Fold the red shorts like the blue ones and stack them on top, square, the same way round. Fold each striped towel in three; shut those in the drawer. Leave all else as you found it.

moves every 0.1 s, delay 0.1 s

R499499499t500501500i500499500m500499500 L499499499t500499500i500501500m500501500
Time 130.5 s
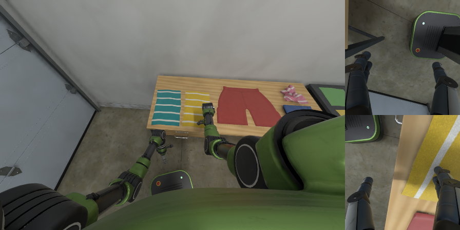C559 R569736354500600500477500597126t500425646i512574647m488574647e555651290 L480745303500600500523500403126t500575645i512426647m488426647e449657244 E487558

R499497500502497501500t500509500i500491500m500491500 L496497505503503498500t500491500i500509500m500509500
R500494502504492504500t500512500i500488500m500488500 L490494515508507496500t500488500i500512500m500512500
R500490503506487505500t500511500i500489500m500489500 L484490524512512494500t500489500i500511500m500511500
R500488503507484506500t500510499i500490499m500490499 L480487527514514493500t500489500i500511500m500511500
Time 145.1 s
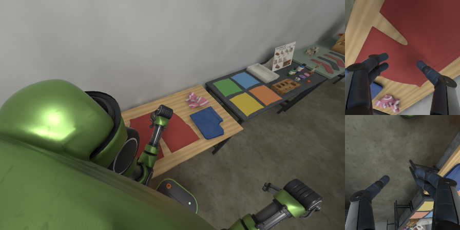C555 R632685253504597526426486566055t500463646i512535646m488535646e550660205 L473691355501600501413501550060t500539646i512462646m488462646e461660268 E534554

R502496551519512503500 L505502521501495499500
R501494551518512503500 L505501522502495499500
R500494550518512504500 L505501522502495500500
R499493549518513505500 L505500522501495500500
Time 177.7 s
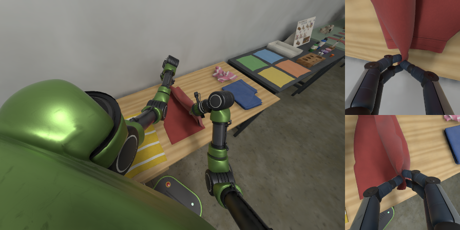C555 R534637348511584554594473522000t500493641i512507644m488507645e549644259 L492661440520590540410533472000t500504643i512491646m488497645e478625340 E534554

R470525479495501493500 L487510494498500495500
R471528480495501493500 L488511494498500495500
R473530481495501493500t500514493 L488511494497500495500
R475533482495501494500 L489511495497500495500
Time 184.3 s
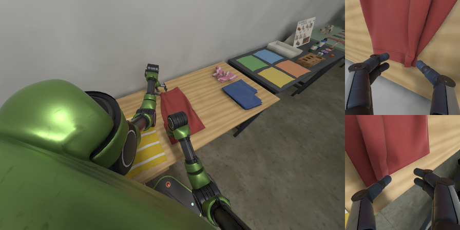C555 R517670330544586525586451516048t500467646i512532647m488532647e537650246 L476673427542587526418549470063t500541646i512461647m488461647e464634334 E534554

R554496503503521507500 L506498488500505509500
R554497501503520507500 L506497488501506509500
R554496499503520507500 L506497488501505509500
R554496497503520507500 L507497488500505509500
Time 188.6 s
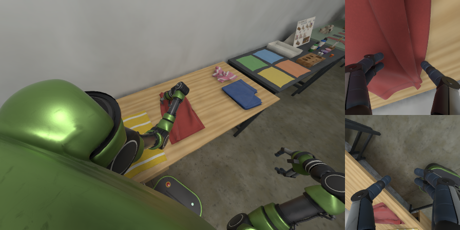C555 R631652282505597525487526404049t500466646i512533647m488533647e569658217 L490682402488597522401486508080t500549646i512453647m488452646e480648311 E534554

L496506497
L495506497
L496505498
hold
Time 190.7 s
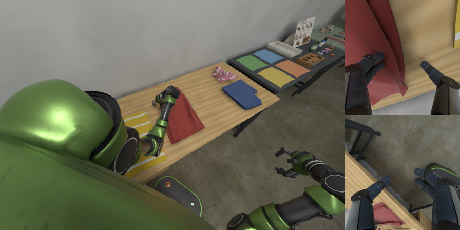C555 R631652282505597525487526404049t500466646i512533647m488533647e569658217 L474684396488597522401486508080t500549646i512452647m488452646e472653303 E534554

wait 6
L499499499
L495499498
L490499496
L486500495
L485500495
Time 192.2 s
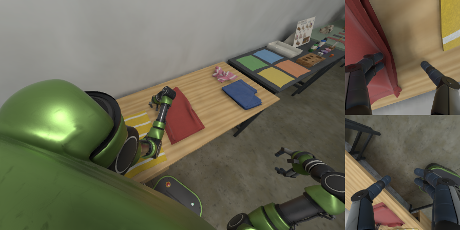C555 R631652282505597525487526404049t500466646i512533647m488533647e569658217 L468684394488597522401486508080t500549646i512452647m488452646e470654301 E534554

L485500494
L486500494
L490499496
hold
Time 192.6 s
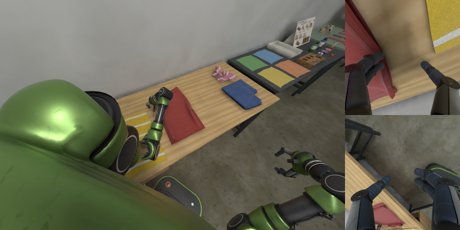C555 R631652283505597525487526404049t500466646i512533647m488533647e569658217 L463684393488597522401486508080t500549646i512452647m488452646e468655298 E534554

hold
L499500499
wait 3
L494499498
L489499496
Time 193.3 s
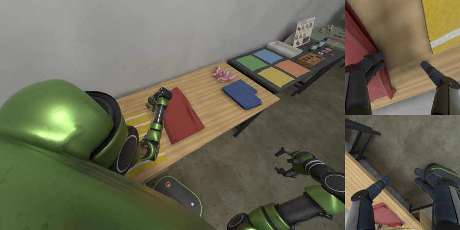C555 R631652283505597525487526404049t500466646i512533647m488533647e569658217 L462685392488597522401486508080t500549646i512452647m488452646e468655298 E534554

L485499495
L483500494
L483500494
L483500494
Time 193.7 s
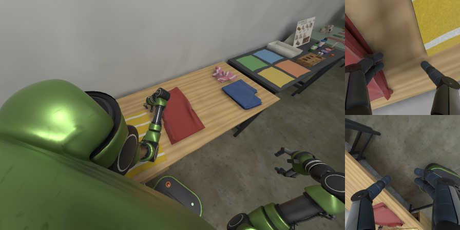C555 R631652283505597525487526404049t500466646i512533647m488533647e569658217 L458685391488597522401486508080t500549646i512452647m488452646e466656296 E534554

L483499494
L484499495
L488499496
hold
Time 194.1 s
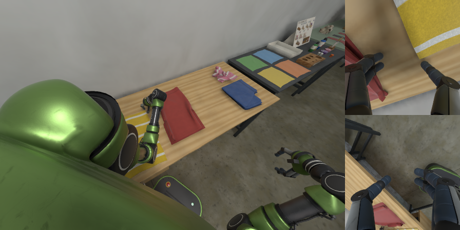C555 R631652283505597525487526404049t500466646i512533647m488533647e569658217 L453685390488597522401486508080t500549646i512452647m488452646e465657294 E534554

hold
L499500499
hold
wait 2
L500491499t500496500i500504500m500505500
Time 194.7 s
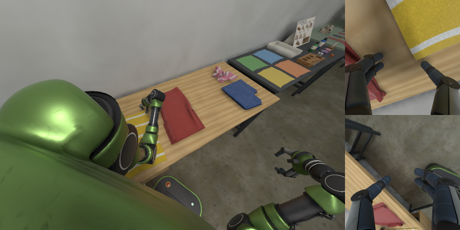C555 R631652283505597525487526404049t500466646i512533647m488533647e569658217 L451685389488597522401486508080t500549646i512452647m488452646e464657293 E534554

L500482499t500489500i500512500m500513500
L500475500t500489500i500512500
L503473499500501500500t500489500i500511500m500510500
L518473497501504501500t500494499i500505500
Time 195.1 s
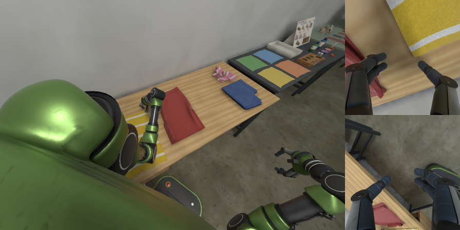C555 R631652283505597525487526404049t500466646i512533647m488533647e569658217 L451681389488597522401486508062t500541646i512461647m488462646e464657295 E534554

L536473494503508503500t500497500
L550473490504511504500t500494499i500505500m500505500
R500500499 L555473486505512504500t500487497i500511498m500510498
L555473483505513504500t500500501i500501500m500500501
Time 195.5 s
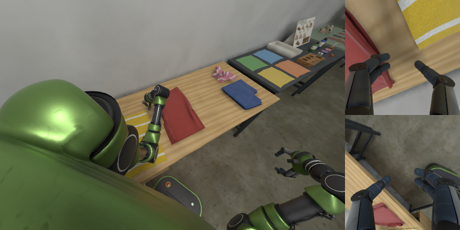C555 R631652283505597525487526404049t500466646i512533647m488533647e570658217 L461672388487596525402483514051t500534645i512466647m488467646e467656295 E534554

L554473480506513503500t500504501m500497500
L553473478506513503500m500495501
L552473475506512502500
L550474471506512501500
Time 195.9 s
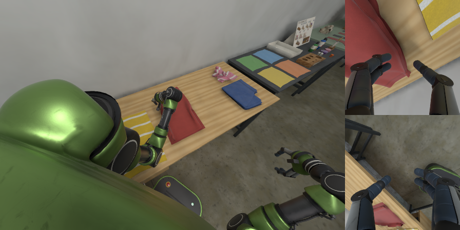C555 R631652283505597525487526404049t500466646i512533647m488533647e569658217 L479663383487593533406477527048t500533646i512468647m488468646e471657291 E534554

L549474468506512501500
L547474465506513500500
L543475465506512500500
L529482474504509500500
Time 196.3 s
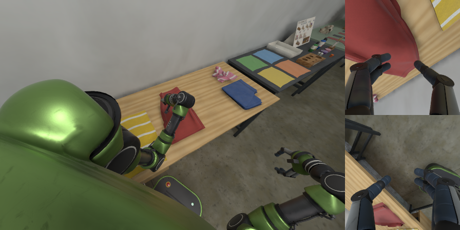C555 R631652283505597525487526404049t500466646i512533647m488533647e569658217 L496654373490590541411473538049t500534646i512467647m488467647e474658287 E534554

hold
hold
L500499499
hold
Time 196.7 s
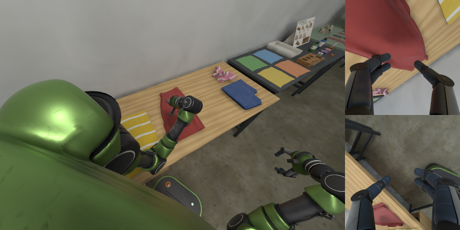C555 R631652283505597525487526404049t500466646i512533647m488533647e569658218 L503650367493589545415471544049t500534646i512467647m488467647e475658284 E534554

hold
L500500499
L501500500 B500500501
L503500500 B500500503
L504499500500501500500 B499500504
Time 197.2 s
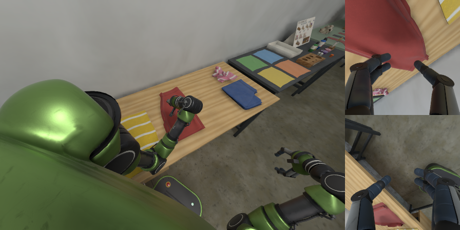C555 R631652283505597525487526404049t500466646i512533647m488533647e569658217 L504650367494589545415472544049t500534646i512467647m488467647e475658284 E534554

L505499500 B499500505
L507499499500502499500 B499500506
L509499500500502499500 B499499508
L511500500500502500500 B499499509
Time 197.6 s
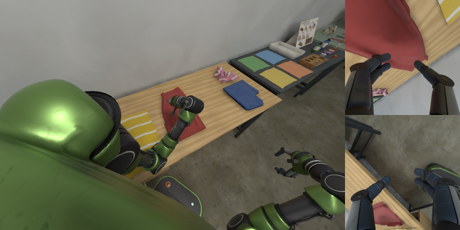C555 R631652283505597525487526404049t500466646i512533647m488533647e569658217 L505650367494589545415472545049t500534646i512467647m488467647e476658285 E534554

L513499500500503500500 B499499510
L515499500500503500500 B499500511
L516500500500503500500 B498500513
L517500500500504500500 B498500514
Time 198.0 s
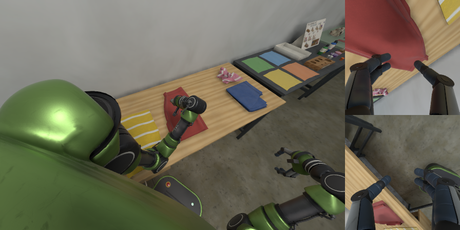C555 R631652283505597525487526404049t500466646i512533647m488533647e569658217 L510649367496589545417472547049t500534646i512467647m488467647e478657286 E534554

L518500499500504500500 B498499515
L520499499500504499500 B498499516
L522499499500504499500 B498499517
L523499498500505500500 B498499518
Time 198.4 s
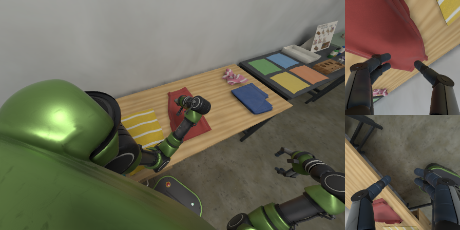C555 R631652283505597525487526404049t500466646i512533647m488533647e569658217 L516650367497589545419472551049t500534646i512467647m488467647e481656287 E534554

L524500498500505500500 B497499519
L526499497500505500500 B497499520
L527499497500506499500 B497499521
L527499496500506500500 B497499521
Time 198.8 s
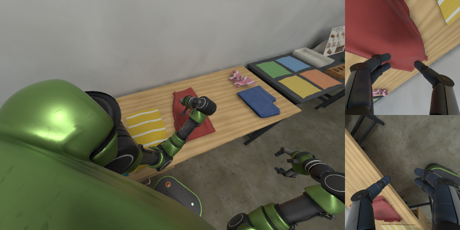C555 R631652283505597525487526404049t500466646i512533647m488533647e569658217 L524650367500589545421472555049t500534646i512467647m488467647e484655288 E534554

L529500496500506500500 B497499522
L529499495500506500500 B497499522
L530500495500506499500 B497499523
L530499494500506499500 B497499524
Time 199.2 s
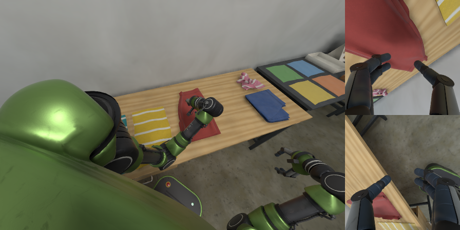C555 R631652283505597525487526404049t500466646i512533647m488533647e569658217 L534650366503589545425472560049t500534646i512467647m488467647e488654289 E534554

L531499494500506499500 B497499525
L532499493500507500500 B497499525
L532499492500507500500 B497499525
L532499491500507500500 B497499525
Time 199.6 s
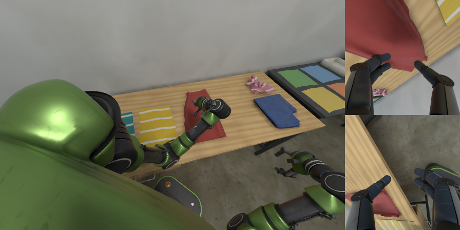C555 R631652283505597525487526404049t500466646i512533647m488533647e569658217 L545650364506589545430472565049t500534646i512467647m488467647e493652289 E534554

L532500491500507499500 B497499525
L532499490500507499500 B497499525
L532500490500507499500 B496499525
L532499489500506500500 B496499525
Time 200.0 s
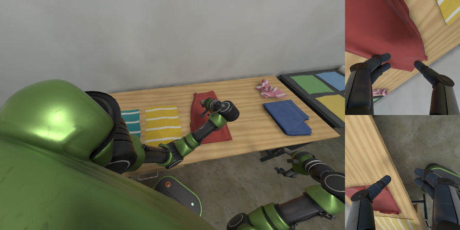C555 R631652283505597525487526404049t500466646i512533647m488533647e569658217 L556650361510589544435472571049t500534646i512467647m488467647e497650289 E534554

L531499488500506500500 B497499525
L531499487500506500500 B497499525
L531500488500507499500 B497499525
L529500487500507499500 B497499525
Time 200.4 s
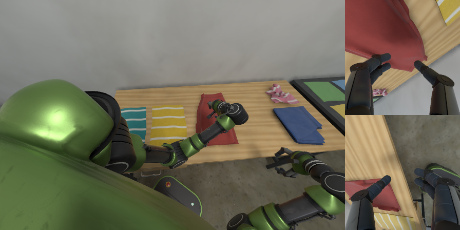C555 R631652283505597525487526404049t500466646i512533647m488533647e569658217 L567650358512589544440472575049t500534646i512467647m488467647e503648289 E534554

L528499486500507499500 B497499524
L528499486500507500500 B496499524
L527499486500506500500 B497499523
L527499486500506500500 B497499523
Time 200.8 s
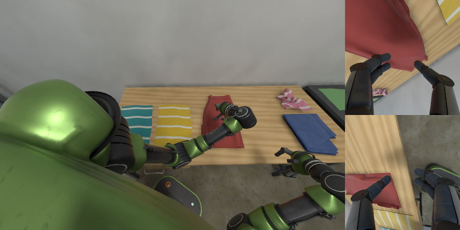C555 R631652283505597525487526404049t500466646i512533647m488533647e569658217 L577650354516589542446472579049t500534646i512467647m488467647e507646287 E534554

L526499486500506499500 B497499522
L525500486500506499500 B497499521
L523498486500506499500 B498499520
L521499486500505500500 B498499520
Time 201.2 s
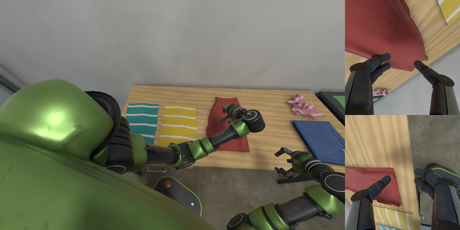C555 R631652283505597525487526404049t500466646i512533647m488533647e569658217 L586650349519589541451472583049t500534646i512467647m488467647e511644286 E534554

L521499486500505500500 B497499519
L520499487500505500500 B497499518
L518499487500505499500 B498499517
L516499488500504500500 B498499516
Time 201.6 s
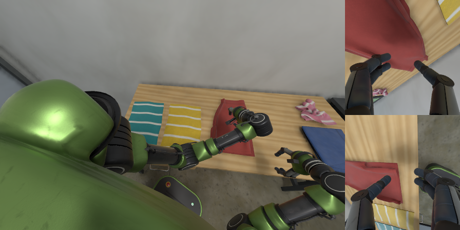C555 R631652283505597525487526404049t500466646i512533647m488533647e569658217 L594650345521589540456472585049t500534646i512467647m488467647e514642285 E534554

L515499489500504500500 B498499514
L514499489500503500500 B498499513
L513499489500503499500 B498500512
L512500490500503499500 B499500512
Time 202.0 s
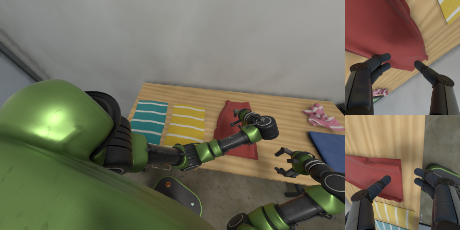C555 R631652283505597525487526404049t500466646i512533647m488533647e569658217 L599650341523589539460472587049t500534646i512467647m488467647e517640284 E534554

L510499491500503500500 B499500510
L509499493500503500500 B499499509
L508499493 B499500507
L506499494500502500500 B499500506
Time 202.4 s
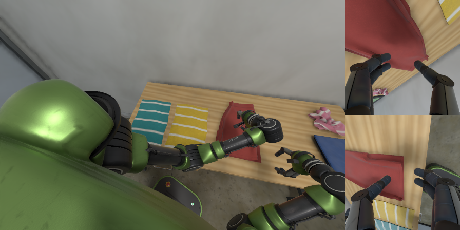C555 R631652283505597525487526404049t500466646i512533647m488533647e569658217 L603650338524589539463472589049t500534646i512467647m488467647e519639282 E534554

L504499495 B499500505
L502499497 B499499504
L501499497 B500500503
hold
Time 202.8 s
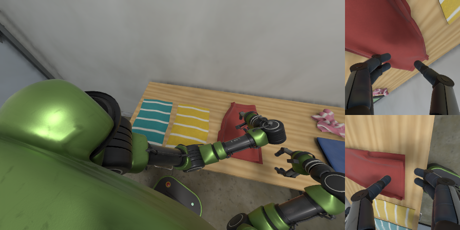C555 R631652283505597525487526404049t500466646i512533647m488533647e569658217 L606650336525589538465472589049t500534646i512467647m488467647e520638282 E534554

hold
L499500500
hold
hold
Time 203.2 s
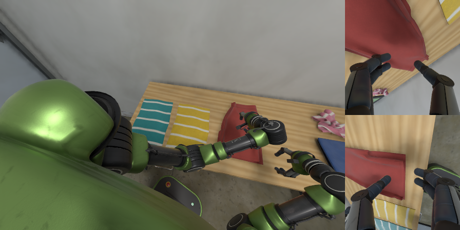C555 R631652283505597525487526404049t500466646i512533647m488533647e569658217 L606650336525589538465472589049t500534646i512467647m488467647e520638282 E534554

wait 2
E493501
E470503
E438505
E408508
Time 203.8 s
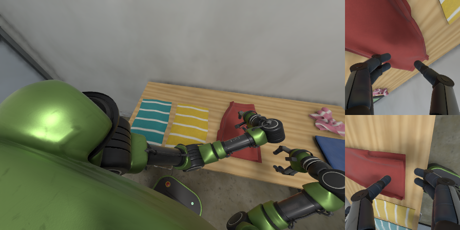C555 R629652287504597525490526404049t500466646i512533647m488533647e569658220 L602650340524589539462472588049t500534646i512467647m488467647e518638283 E533555

E392509
E397509
E421507
hold
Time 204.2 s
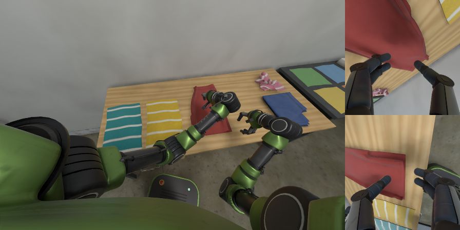C557 R595651334494597525529526408049t500466646i512533647m488533647e567657248 L550649372506589545430472566049t500534646i512467647m488467647e495637286 E509557

hold
hold
hold
hold
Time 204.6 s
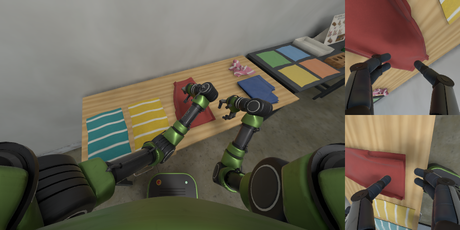C558 R577651347490597524543526414049t500466646i512533647m488533647e563657259 L527649378499589545421472554049t500534646i512467647m488467647e486637285 E500557

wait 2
R496500501 L501502481498504503500
R493502503 L502506464496507505500
R490503504500501500500 L502508449494510508500
R489503504 L501508445493511508500
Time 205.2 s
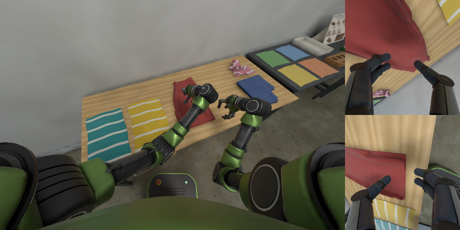C558 R576651348490597524543526414049t500466646i512533647m488533647e562657259 L527650373498590544423471557049t500534646i512467647m488467647e486638282 E500557

R489503504 L499507444492511509500
R490504505 L496507445492511509500
R490504505 L494506445493512509500
R489504505500501501500 L492506444493512509500
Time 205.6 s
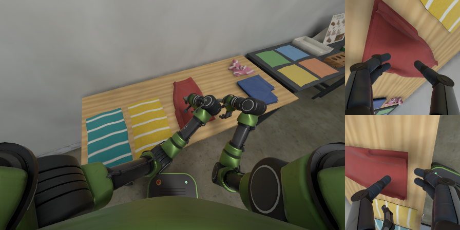C558 R573652350490597524543526413049t500466646i512533647m488533647e561657259 L527652355494593537434469568049t500534646i512467647m488467647e483644273 E500557

R489503504 L489505444493512509500
R489503503 L487503448493511509500
R492502502 L489502463495508506500
L494501480
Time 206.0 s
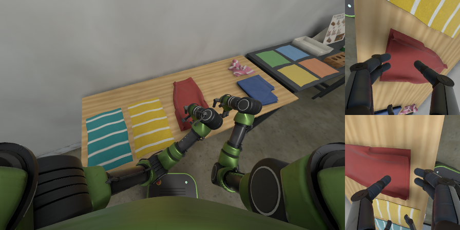C558 R570654352490597524542526413049t500466646i512533647m488533647e561657259 L524654337490595531447468579049t500534646i512467647m488467647e478650263 E500557

hold
hold
hold
hold
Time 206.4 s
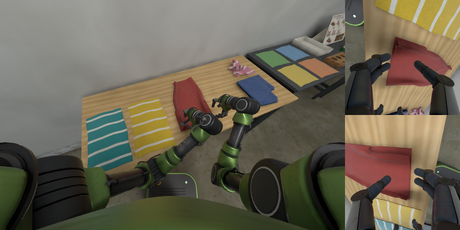C558 R569654352490597524541526413049t500466646i512533647m488533647e560657258 L523655332488595529451469582049t500534646i512467647m488467647e476651261 E500557

hold
hold
R498499499 L498499499
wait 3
R499500499 L499500499
R499504499e500505500 L499505499e500505501
R499511499e500512500 L499512499e500512501
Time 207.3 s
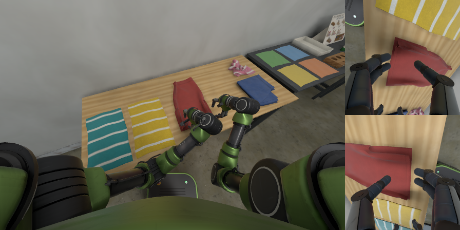C558 R569654352490597524542526413049t500466646i512533647m488533647e560657258 L523654332488595529451469582049t500534646i512467647m488467647e476651261 E500557

R499517499e500519500 L499518499e501518501
R499517499e500519501 L499517499e501518501
R499511499e500513501 L499511499e501513501
L499505499500500500500
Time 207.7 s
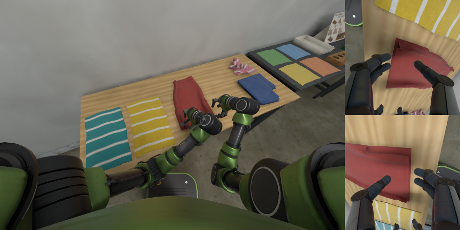C558 R568655352490597524541526413049t500466646i512533647m488533647e560657258 L523655332488595529451469582049t500534646i512467647m488467647e476651261 E500557

hold
R499500499
hold
hold
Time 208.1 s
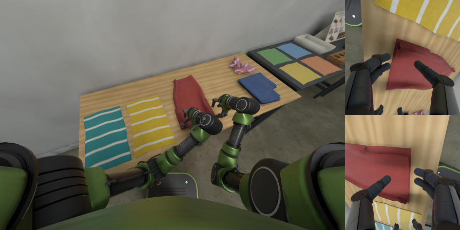C558 R568654352490597524542526413049t500466646i512533647m488533647e560657259 L523655332488595529451469582049t500534646i512467647m488467647e476651261 E500557

L499499499
L500503503499500500500
L503511512497501499500
L506519521495501498500
L508524527493501497500
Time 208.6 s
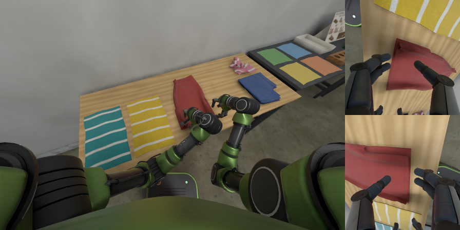C558 R568654352490597524542526413049t500466646i512533647m488533647e560657259 L523656334488595527451470582049t500534646i512467647m488467647e476651262 E500557

L509525529493501497500
L509526529493502497500
L509525529493502497500
L509525529493502497500
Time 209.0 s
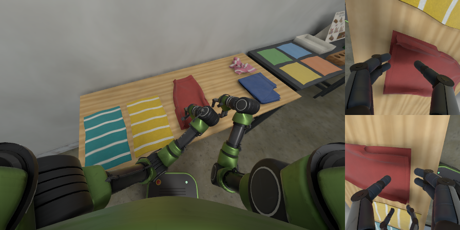C558 R568654352490597524541526413049t500466646i512533647m488533647e560657258 L526664343491598520452478585049t500534646i512467647m488467647e478648267 E500557

L507523525494501497500
L504520516495501497500
L501515507495500497500
L500513501495500497500
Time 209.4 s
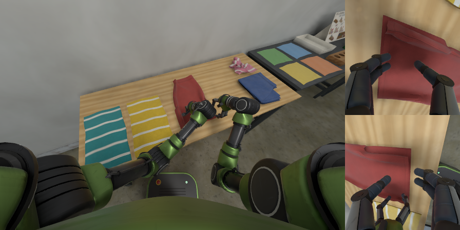C558 R568654352490597524541526413049t500466646i512533647m488533647e560657258 L529672351494599512453486587049t500534646i512467647m488467647e480645273 E500557

L499512500496500497500
L499512500496500497500
L496510498497500498500
L491506496
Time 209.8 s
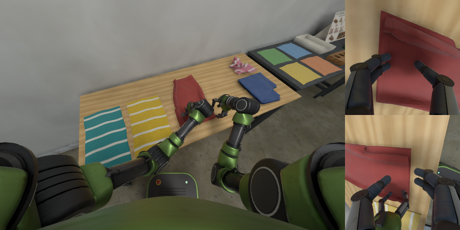C558 R568654352490597524542526413049t500466646i512533647m488533647e560657258 L529677352497600507452493588049t500534646i512467647m488467647e480645274 E500557

L486503494
L483500492
L483499492
L482500492
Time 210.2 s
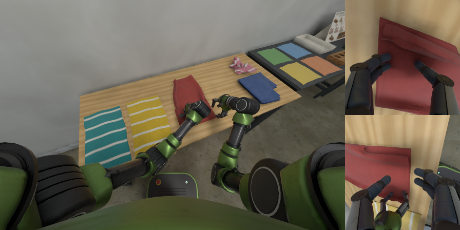C558 R568654352489597524542526413049t500466646i512533647m488533647e560657258 L526679350498600505452494588049t500534646i512467647m488467647e477647273 E500557

L482500492
L482500492
L482499492
L482500492
